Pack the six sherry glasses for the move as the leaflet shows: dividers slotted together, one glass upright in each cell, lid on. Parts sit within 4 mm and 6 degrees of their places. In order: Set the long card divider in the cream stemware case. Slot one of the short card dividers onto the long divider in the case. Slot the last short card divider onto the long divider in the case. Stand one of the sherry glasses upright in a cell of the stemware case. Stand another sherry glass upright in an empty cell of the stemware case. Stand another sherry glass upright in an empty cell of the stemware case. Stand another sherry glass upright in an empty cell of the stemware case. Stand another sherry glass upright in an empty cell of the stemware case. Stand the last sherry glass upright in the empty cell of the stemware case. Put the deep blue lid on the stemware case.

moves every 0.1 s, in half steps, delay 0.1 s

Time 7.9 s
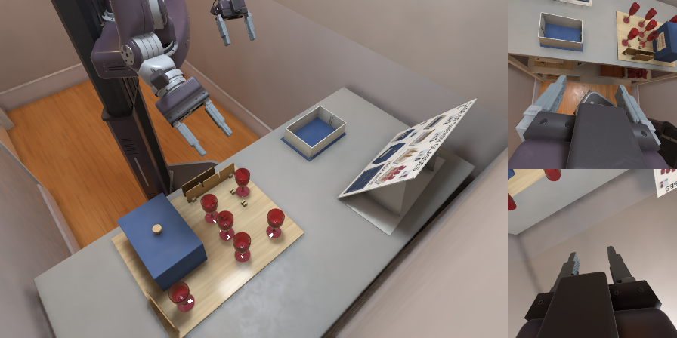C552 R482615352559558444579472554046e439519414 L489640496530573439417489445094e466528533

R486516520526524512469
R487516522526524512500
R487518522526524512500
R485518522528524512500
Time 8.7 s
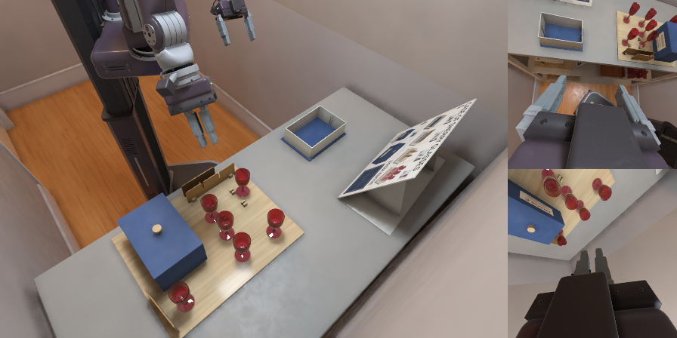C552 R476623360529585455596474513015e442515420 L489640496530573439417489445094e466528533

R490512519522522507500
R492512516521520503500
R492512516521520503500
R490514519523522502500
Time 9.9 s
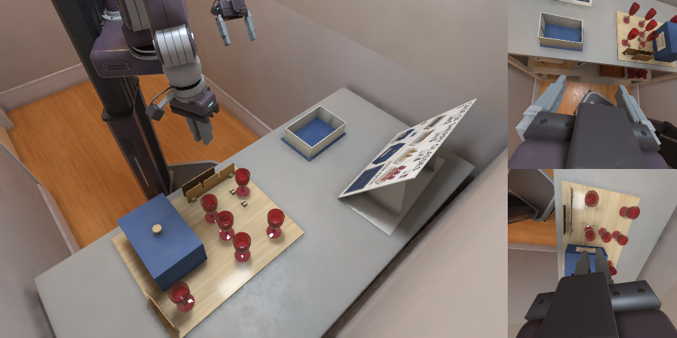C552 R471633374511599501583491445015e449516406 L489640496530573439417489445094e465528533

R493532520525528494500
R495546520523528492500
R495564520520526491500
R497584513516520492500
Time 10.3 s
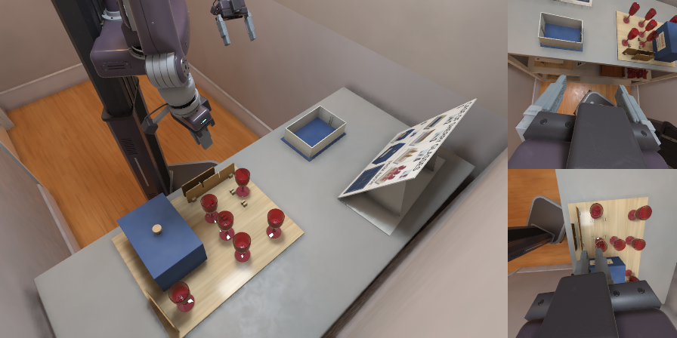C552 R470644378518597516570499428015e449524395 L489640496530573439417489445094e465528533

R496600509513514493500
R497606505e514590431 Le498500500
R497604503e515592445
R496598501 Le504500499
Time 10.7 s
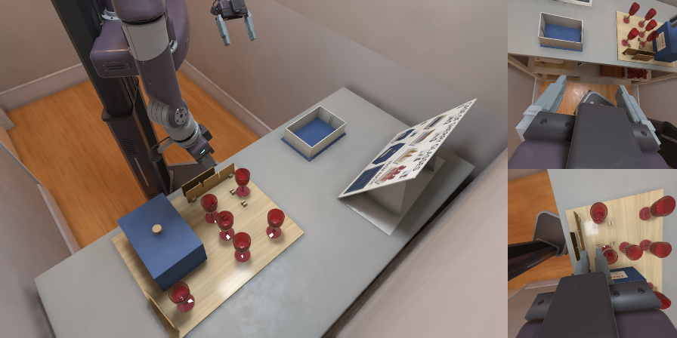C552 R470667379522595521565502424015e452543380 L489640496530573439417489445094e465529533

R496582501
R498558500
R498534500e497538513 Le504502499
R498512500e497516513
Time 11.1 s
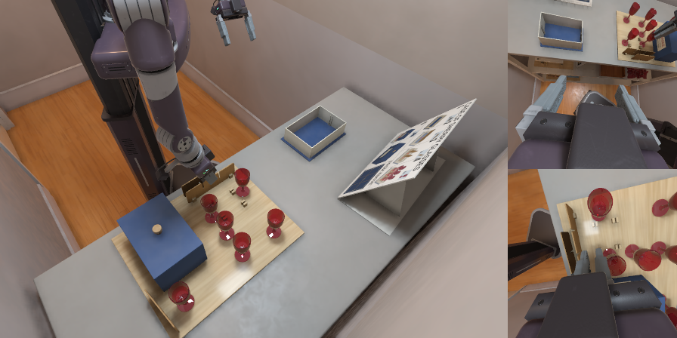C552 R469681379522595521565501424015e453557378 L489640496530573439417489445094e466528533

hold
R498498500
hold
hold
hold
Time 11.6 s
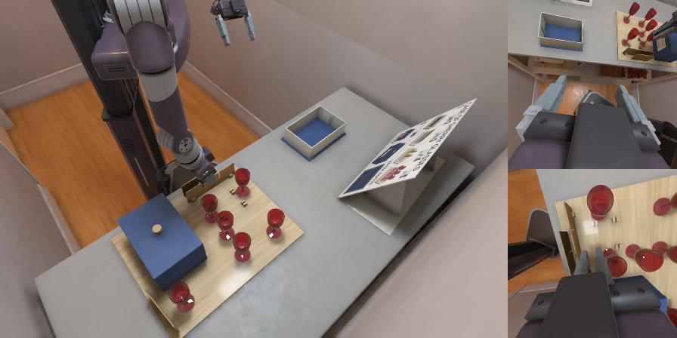C552 R469681379522595520565501424015e452557379 L489640496530573439417489445094e466528533

R499496502
hold
hold
R499498502
hold
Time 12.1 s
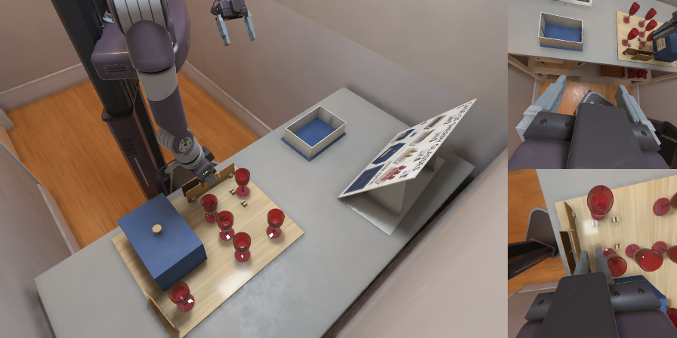C552 R469681379522595520565501424015e452557379 L489640496530573439417489445094e466528533

hold
R489512515
R481528530
R473540540500500500500
R472546544
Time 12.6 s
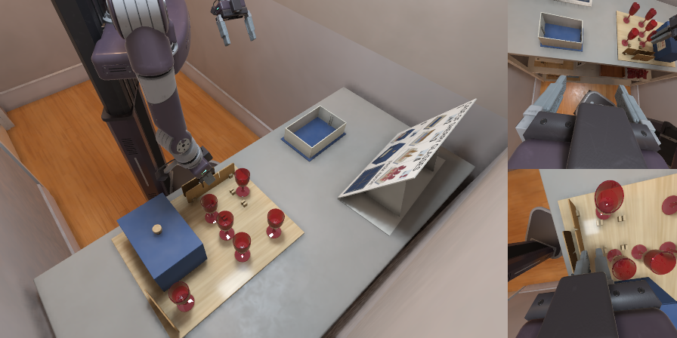C552 R466687384522595520565501424015e450563383 L489640496530573439417489445094e466528533

R483550537
R496550526
R504544516
R506534509
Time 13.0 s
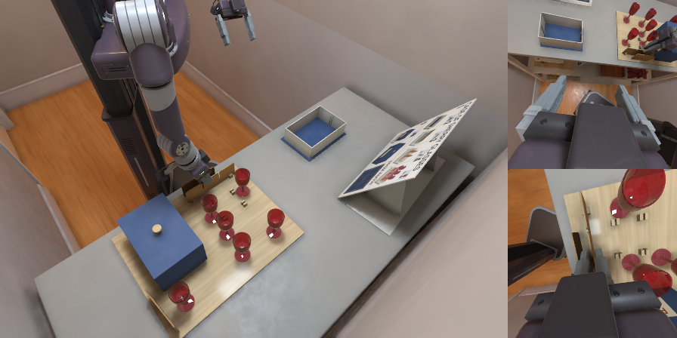C552 R464697390522595520565501424015e448572388 L489640496530573439417489445094e466528533

R503516503
Re499506511 Le502500500
R499498502
R499498502
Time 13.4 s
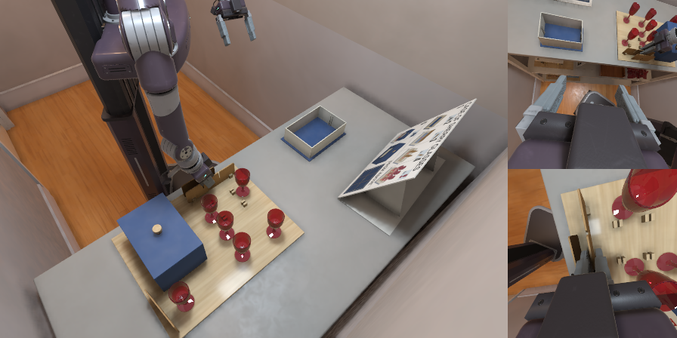C552 R465700391522595520565501424015e448576390 L489640496530573439417489445094e466528533

hold
R498498500500500500486
hold
hold
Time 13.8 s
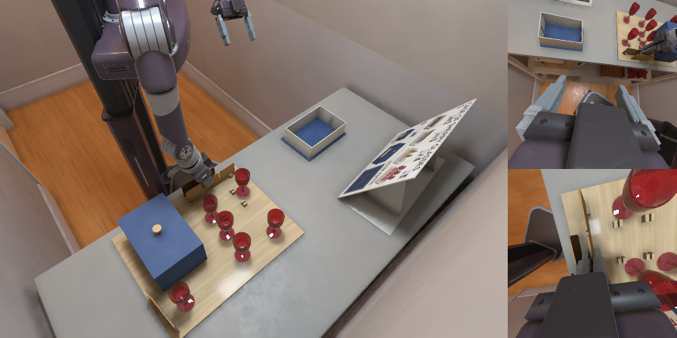C552 R465700391522595520565501424002e448576390 L489640496530573439417489445094e466528533

hold
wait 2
R500476502
R500452502e497458513
R499438502e494444518 Le498500500
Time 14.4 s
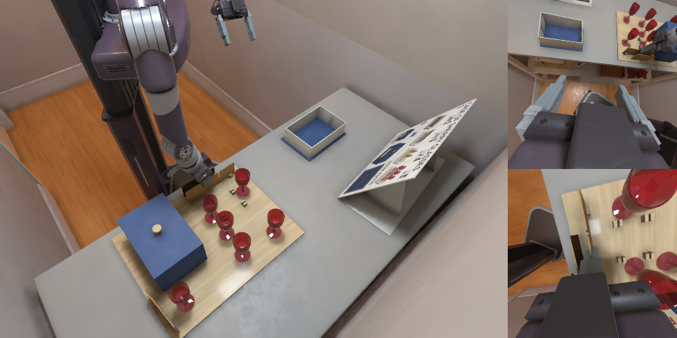C552 R465697390522595520565501424002e448572391 L489640496530573439417489445094e466528533

R499430502e496438517 Le494500500
R501422504e495432522 Le494500500
R507418504502498501500e500428525 Le496500501
R523418511502494501500
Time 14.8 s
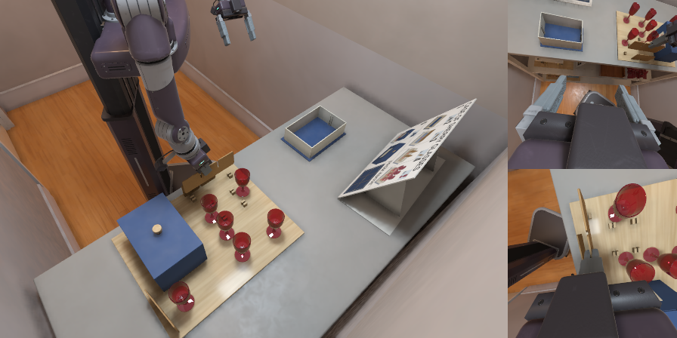C552 R465683390522596519565500424002e447561395 L489640496530573439417489445094e466528533

R544422518502490500500
R569440528502486500500
R588462538502484500500
R596486546501484498500
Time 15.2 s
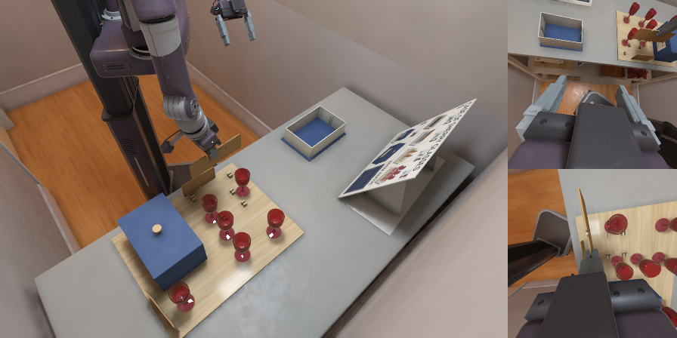C552 R476667395519596521571501429002e455546404 L489640496530573439417489445094e465528533

R597502550501486498500
R596510554501488498500
R593512559501490498500
R592514562501492496500
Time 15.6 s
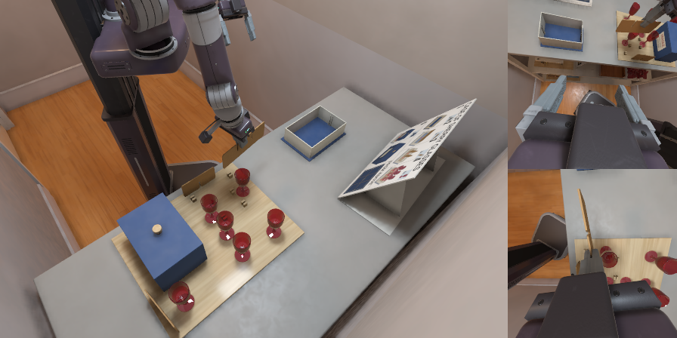C552 R497668405516596523578502437002e469549410 L489640496530573439417489445094e465528532

R590514564501494496500
R586514565
R585516567
R585516569501502498500
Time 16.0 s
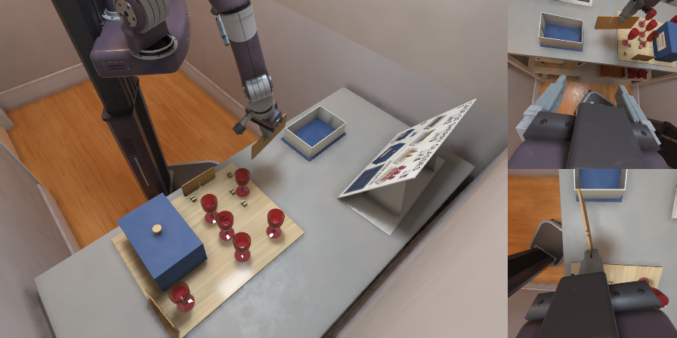C552 R516672418516596523580501440002e482554419 L489640496530573439417489445094e465528532

R586516571501504498500
R584516572501508498500
R582516572501510498500
R582518572501512498500
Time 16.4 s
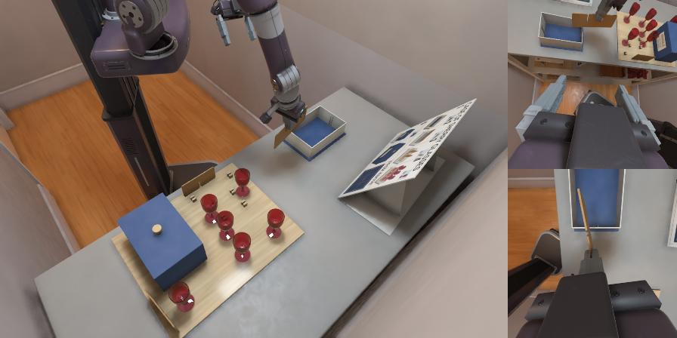C552 R535677433517596522577501437002e493561429 L489640496530573439417489445094e465528532

R580518571501514498500
R574518566500516498500
R566516560500514498500
R550510545501512498500
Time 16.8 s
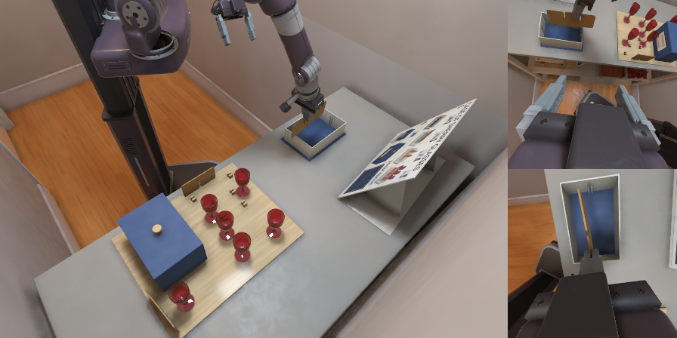C552 R552681447519596520570501429002e503569438 L489640497530573439417489445094e465528532

R530506528502508500500
R514500513
R503498505500502498500
hold
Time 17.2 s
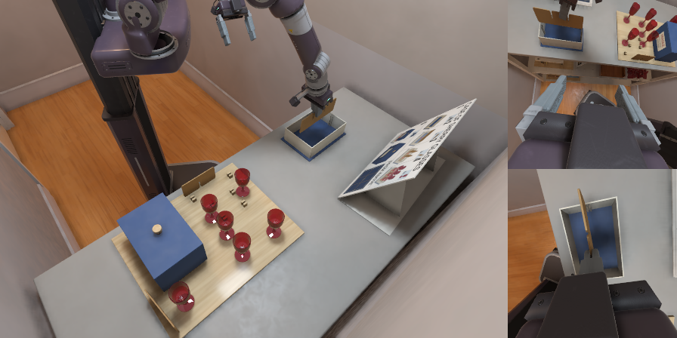C552 R558683452520596520567501426002e504571441 L489640497530573439417489445094e465528533

hold
hold
hold
hold
R497512495e509510496 Le498500500
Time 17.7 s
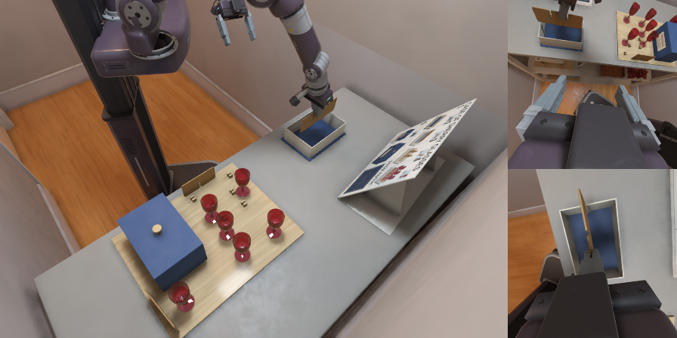C552 R558683452521596519566500425002e504571441 L489640497530573439417488445094e465528533

R496526493
R497530495
R500526498500502498500
R498526500
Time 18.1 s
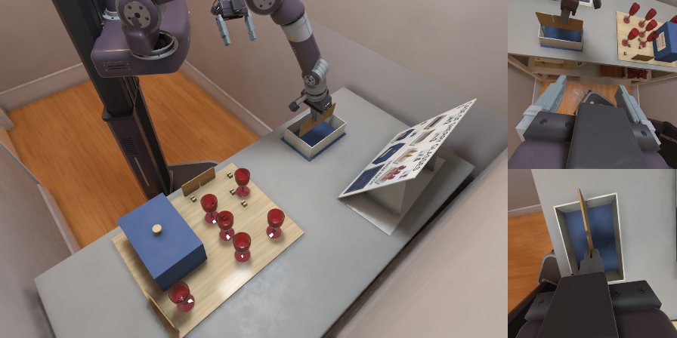C552 R558689451521596519566500425002e506576440 L489640496530573439417489445094e465528533

R498528500
R498536500
R498542500
R498540500
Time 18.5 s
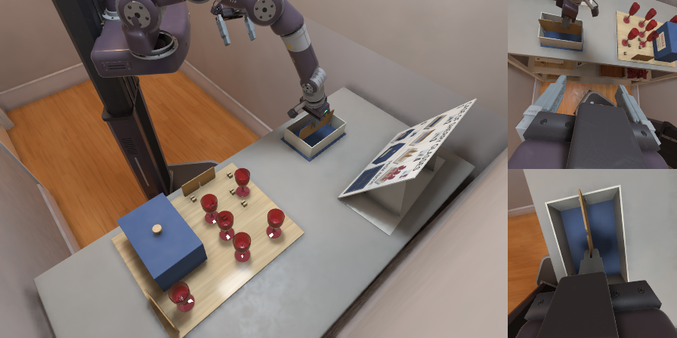C552 R558697451521596519566500425002e507584440 L489640497530573439417489445094e465528533

R498532500
R498518500
hold
hold
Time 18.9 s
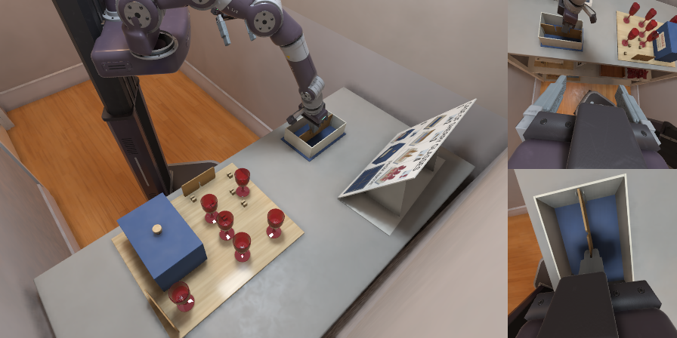C552 R558702451522596519566500425002e507589440 L489640497530573439417489445094e465528533

hold
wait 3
R498500500500500500514
hold
hold
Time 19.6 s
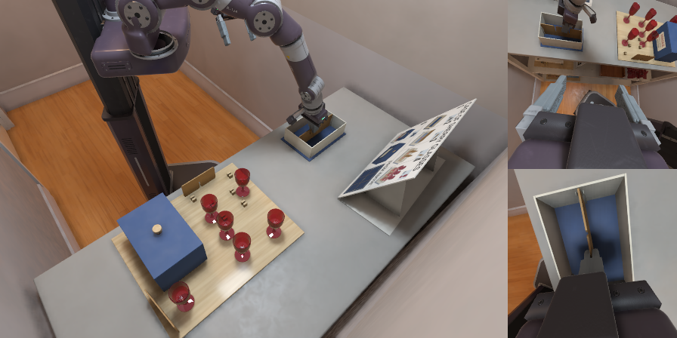C552 R558702451521596519566500425016e507589440 L489640497530573439417489445094e465528533

hold
R498484500
R498460500
R495452497500506500500
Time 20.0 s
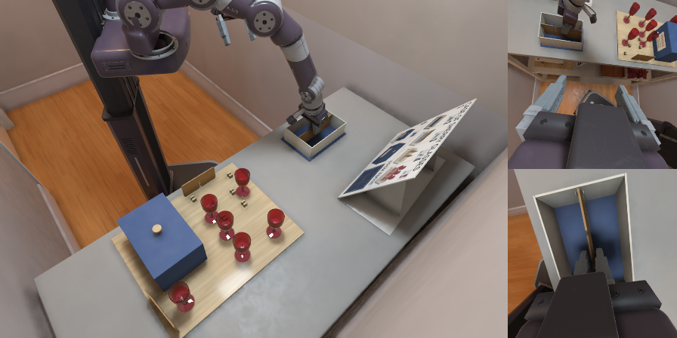C552 R558700451521596519566500425016e506585440 L489640496530573439417488445094e465528533

R490460492500520500500
R484472487500530500503
R482480486500534500500
R482486486500536500500
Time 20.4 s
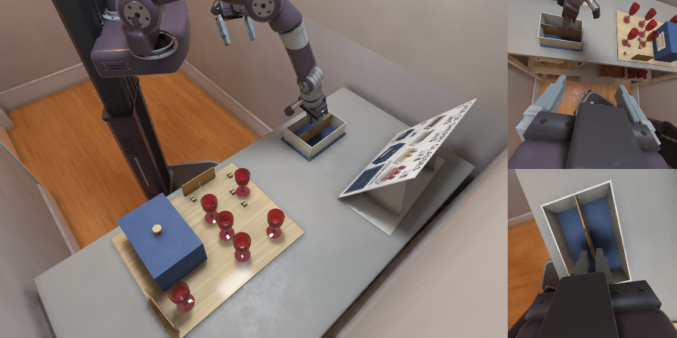C552 R556693449524596516555500417019e505578441 L489640497530573439417488445094e465528533

R482490486500538500500
R480490484500538500500
R480490484500536500500
R480492484500536500500
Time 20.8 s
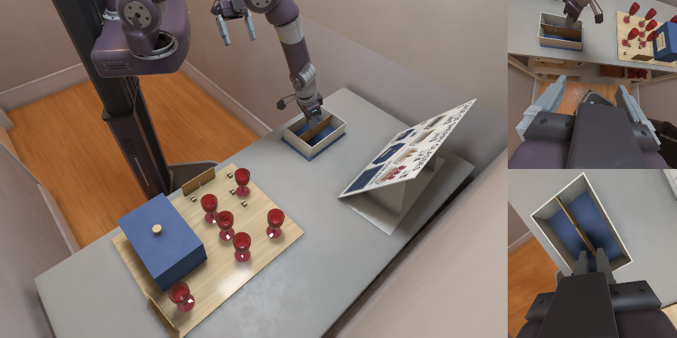C552 R552690446528596507527500404019e503573441 L489640497530573439417488445094e465528533

R479494483500538502500
R479494483502538501500
R479494483502536500500
R479494483500536500500
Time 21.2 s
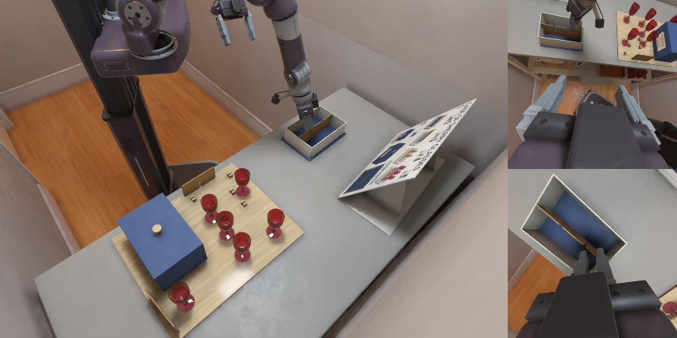C552 R549689442529596501502501400019e504570442 L489640497530573439417488445094e465528533

R477494483498538500500
R477494483498538500500
R477496483500538500500
R477496483500538500500
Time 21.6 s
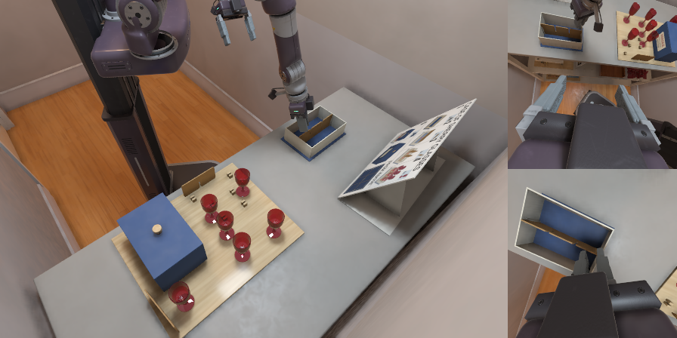C552 R545688438528596492473500404019e504567443 L489640497530573439417488445094e465528533

R477496483500538500500
R475496484500536500500
R475494482500536500500
R475494482500538502500
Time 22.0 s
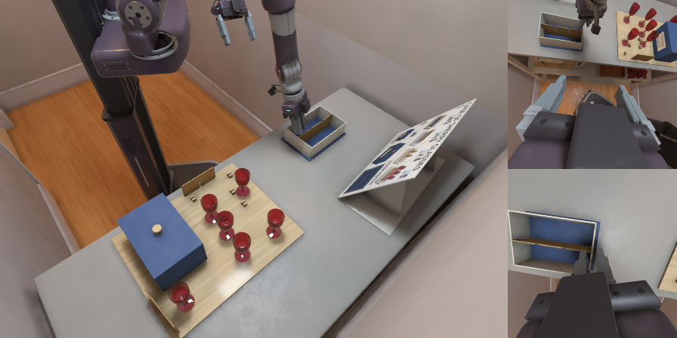C552 R540687434524596484444500417019e504565443 L489640497530573439417488445094e465528533

R477496481500538500500
R475496482500538500500
R472494480498538500500
R470494479498536500500
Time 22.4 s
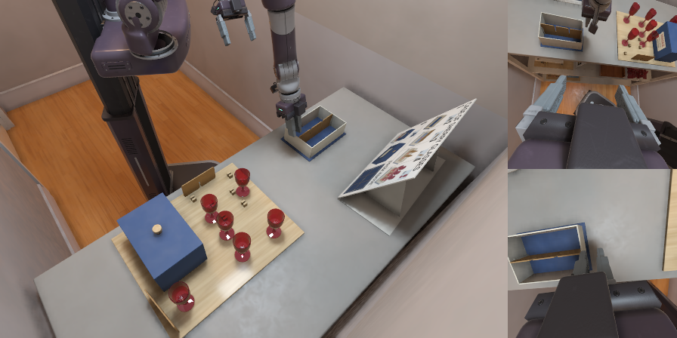C552 R535686430518596478423500437019e505564443 L489640497530573439417488445094e465528533

R470494479500536500500
R468494479500538502500
R467494477500538502500
R466494478500536500500
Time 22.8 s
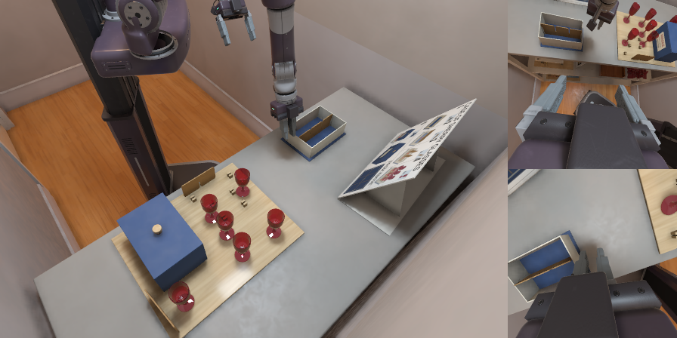C552 R528685425510596473408499461019e505562441 L489640497530573439417488445094e465528533

R466494478500538500500e493496487
R461494475500538500500e488496484 Le504500501
R459492475500538500500
R458492473500538500500
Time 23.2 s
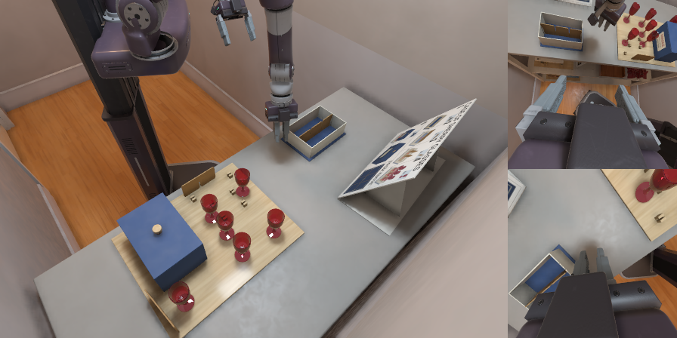C552 R522684421504596472401500485019e503561438 L489640497530573439417488445094e465528533

R454494472500536502500
R450492471500536502500
R447492468498538500500
R439492464498538500500
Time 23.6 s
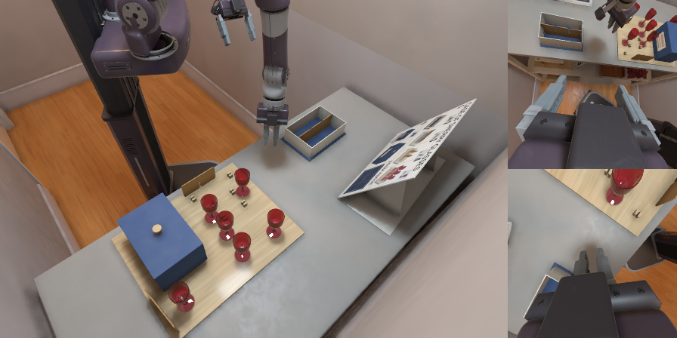C552 R511683414494596472402499517019e500558431 L489640496530573439417488445094e465528533

R431490462500538502500
R421488458500538502500
R408488455500536500500
R402490456500536500500
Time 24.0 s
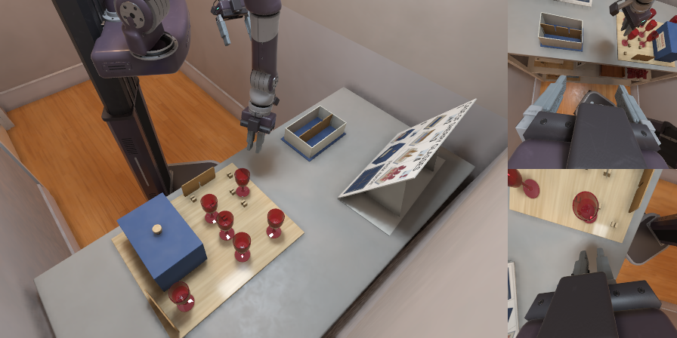C552 R495681405486596475411499545019e493556421 L489640496530573439417488446094e465528533

R401490459498538500500
R407494466499536502500
R417500473499534502500
R435506481499526502500
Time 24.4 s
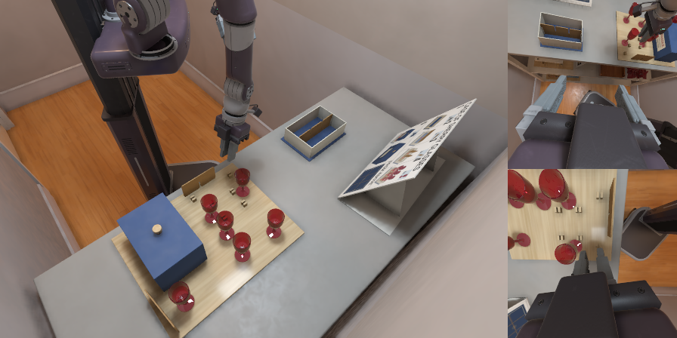C552 R475679397480596480426499568019e482555410 L489640496530573439417488446094e465528533

R458512490498516500500
R476510496500508500500
R489504499500504500500
hold
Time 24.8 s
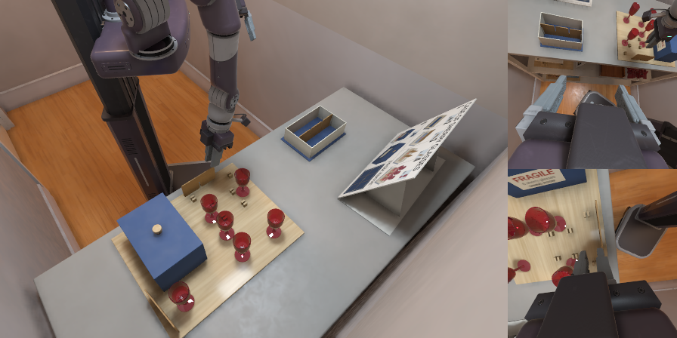C552 R467682395477596482435498576019e478557407 L489640496530573439417488445094e465528533

hold
hold
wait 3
R491512506
R482530511498500500500
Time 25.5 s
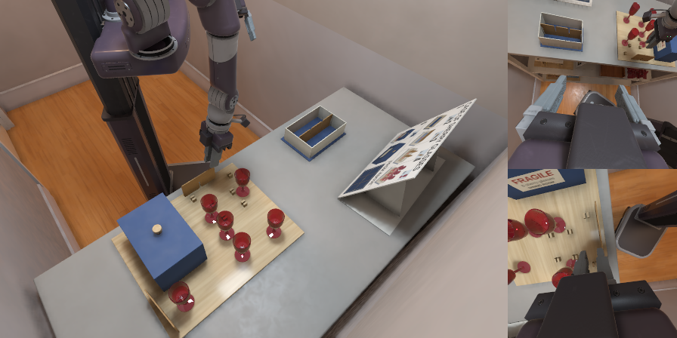C552 R467682395477596482435499576019e478558407 L489640496530573439417489445094e465528533

R477542514
R473548515498500500500
R477550506
R483546498
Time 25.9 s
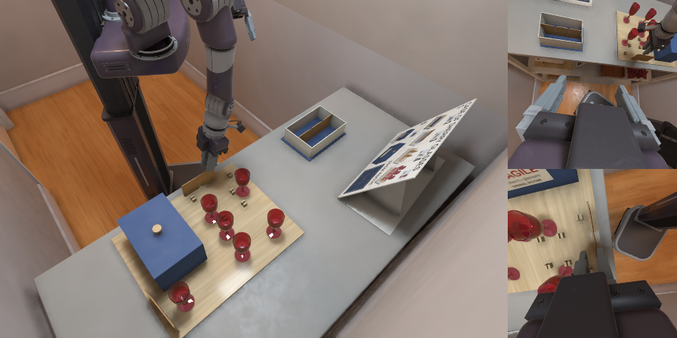C552 R462692397476595481435499576019e476569408 L489640496530573439417489445094e465528533

R488536495
R492526494500500500500
R495512497
R498502500
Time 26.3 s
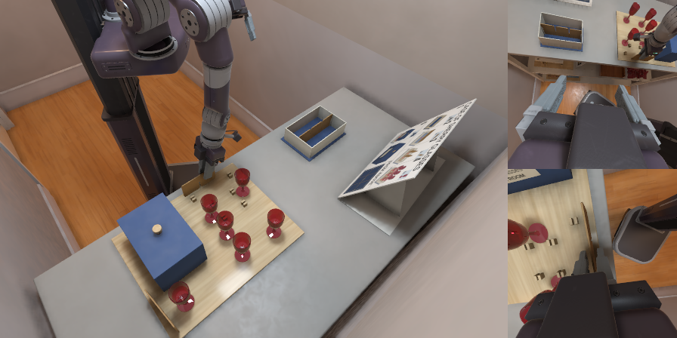C552 R460700396476595481435498576019e475575407 L489640496530573439417489445094e465528533

hold
hold
hold
R500498500500500500481
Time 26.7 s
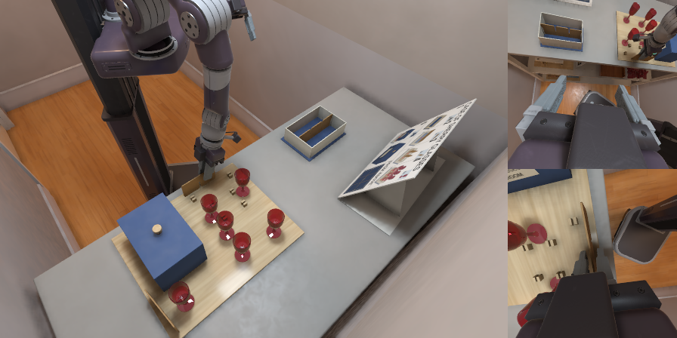C552 R460700396476595481435499576019e475575407 L489640496530573439417489445094e465528533

hold
hold
hold
hold
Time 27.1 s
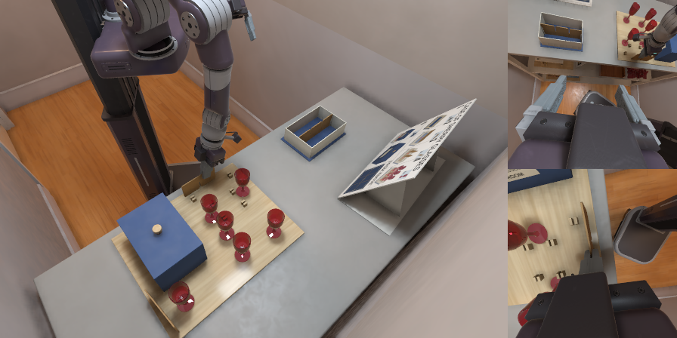C552 R460700396476595481435498576002e475575407 L489640496530573439417489445094e465528533

hold
R497478503
R497454503
R499438502
R499430502500498500500
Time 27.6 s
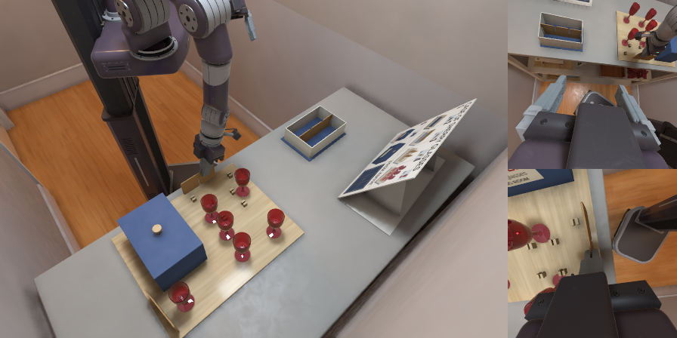C552 R460695396476595481435499576002e474571407 L489640496530573439417489445094e465528533

R504430501500488500500
R511434501500478502500
R515448502500472502500
R517462504498470500500e492464525
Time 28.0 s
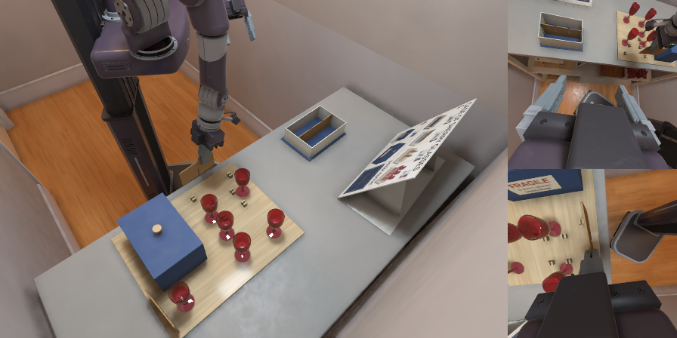C552 R462679396479595479426499568002e473553411 L489640496530573439417489445094e465528533

R517470504498468500500e490474527
R518476506500466500500
R520480505500464500500
R522484505500466500500
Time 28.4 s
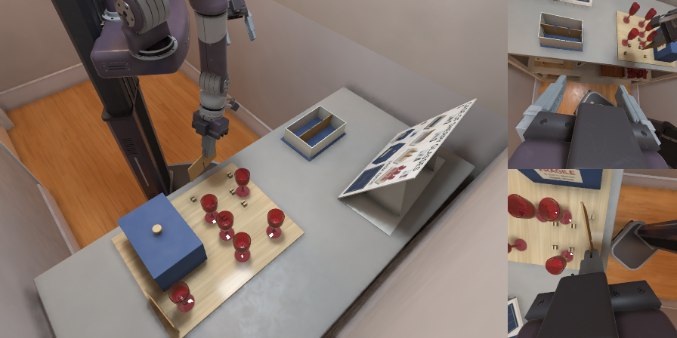C552 R466673397485595474412499547002e471548416 L489640496530573439417489445094e466528533

R522486507500466500500
R523488509500464500500
R525490508500464500500
R522492507500464500500
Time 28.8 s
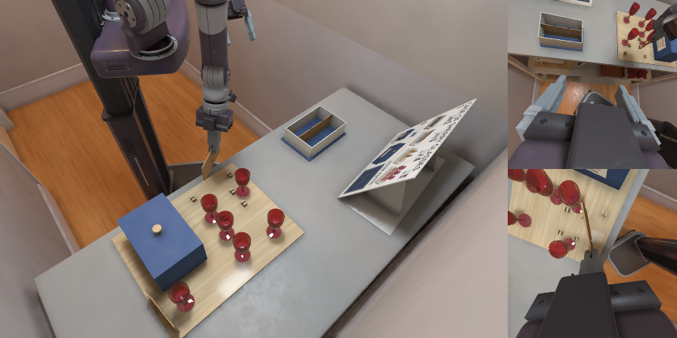C552 R471671398491595471403499525002e471547419 L489640496530573439417489445094e465528533

R525494508500464500500
R525494510500464500500
R525496510500464500500
R525496510500464500500
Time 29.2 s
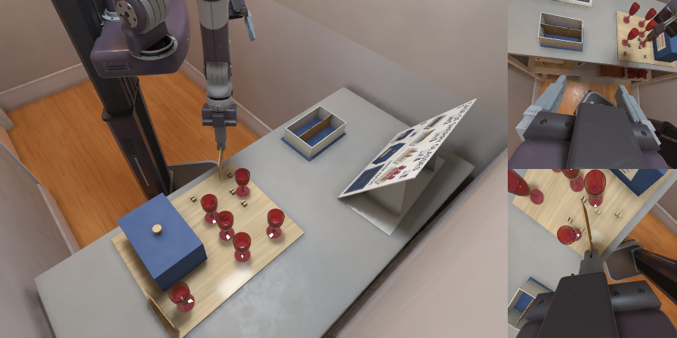C552 R477670400499595469400498498002e471546421 L489640496530573439417489445094e465528533

R526496512501464498500
R526498512501464498500
R526500512500462500500
R526500514500462500500
